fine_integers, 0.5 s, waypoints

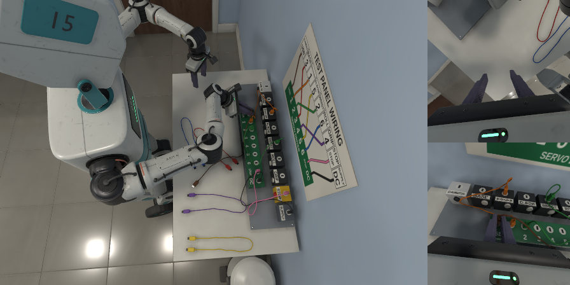R 619 40 69, 69 -15 -70, -22 -98 0, 11. L 419 240 138, 0 0 -100, -71 -71 0, 65. Base. Camera 290 -431 1069, 10 34 -93, 96 -28 1
61853,4032,6912,28083,-3082,11722,1096,41909,24031,13812,-29017,11971,33,6496,0,0,0

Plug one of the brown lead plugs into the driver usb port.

61735,4038,5069,28251,-3089,11662,46,41967,24032,13748,-28973,12104,45,6496,1,1,6
